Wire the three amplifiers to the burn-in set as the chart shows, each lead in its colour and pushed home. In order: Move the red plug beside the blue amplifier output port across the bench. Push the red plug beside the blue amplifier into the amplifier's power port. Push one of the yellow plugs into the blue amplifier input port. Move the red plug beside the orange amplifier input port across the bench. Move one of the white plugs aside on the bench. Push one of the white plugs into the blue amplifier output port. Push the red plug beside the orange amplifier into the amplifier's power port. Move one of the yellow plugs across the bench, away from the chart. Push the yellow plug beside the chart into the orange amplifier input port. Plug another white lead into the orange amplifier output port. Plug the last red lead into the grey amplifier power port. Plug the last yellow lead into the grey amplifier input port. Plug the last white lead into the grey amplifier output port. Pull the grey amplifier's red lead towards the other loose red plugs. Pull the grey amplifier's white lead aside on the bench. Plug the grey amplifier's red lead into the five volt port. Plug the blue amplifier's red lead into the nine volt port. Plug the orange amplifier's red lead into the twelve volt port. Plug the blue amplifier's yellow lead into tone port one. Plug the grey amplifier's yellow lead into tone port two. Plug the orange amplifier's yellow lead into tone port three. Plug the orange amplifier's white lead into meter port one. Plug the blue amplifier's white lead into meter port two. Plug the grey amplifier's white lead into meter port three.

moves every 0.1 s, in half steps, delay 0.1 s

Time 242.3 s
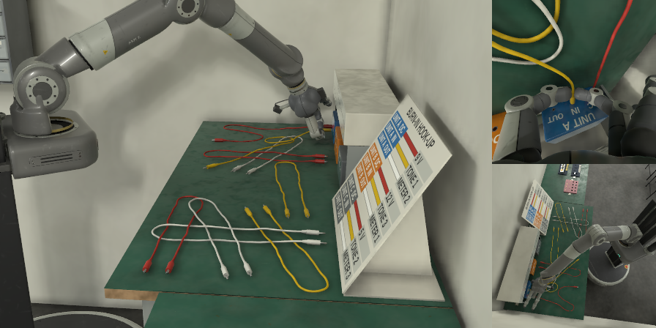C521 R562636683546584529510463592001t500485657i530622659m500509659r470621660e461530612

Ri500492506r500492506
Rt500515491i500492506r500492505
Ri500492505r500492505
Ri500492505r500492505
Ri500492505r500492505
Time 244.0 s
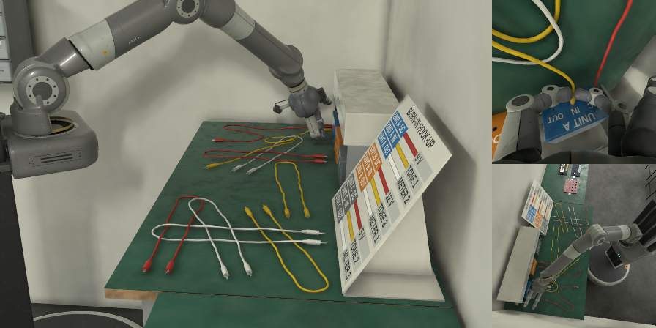C521 R562636683546584529510463592000t500487657i530626656m500510659r470626656e461530612

R515496496
R521496496
R525498494
R528498493501500498500
hold
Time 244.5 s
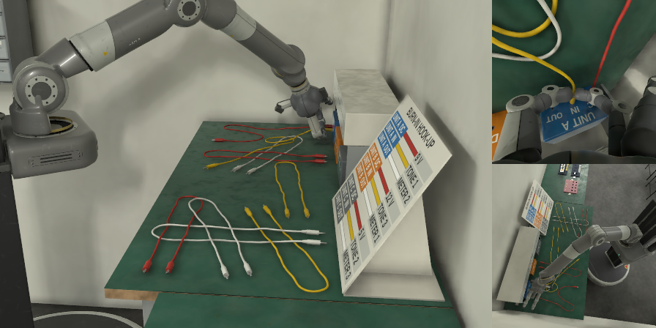C521 R564636683545584529510463592000t500487656i530626656m500510659r470626656e462531612

R518496493
R512496494
R504496495
hold
R504498498
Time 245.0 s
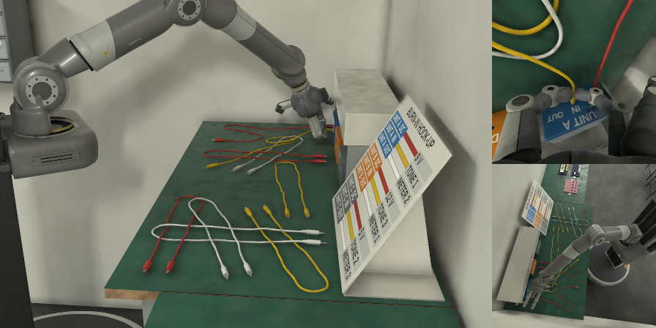C521 R563636683546584529510463592000t500487656i530626656m500510659r470626656e462531612

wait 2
R502498497t500492502i500499501m500510502r500499501
R501498498t500491502m500512502
Rt500490501m500513501
R497500500t500495501m500506501
R487494498t500499500m500499500
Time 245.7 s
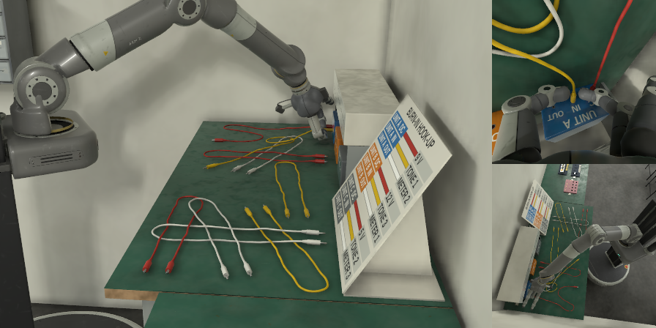C521 R564636683546584529510463592017t500480658i530625657m500520660r470625656e462530612

R475486496500502500500t500502500
R460482497500504503500
R448482496500510503500m500498500
R444484488500526507500m500499500
R444488481500544513500
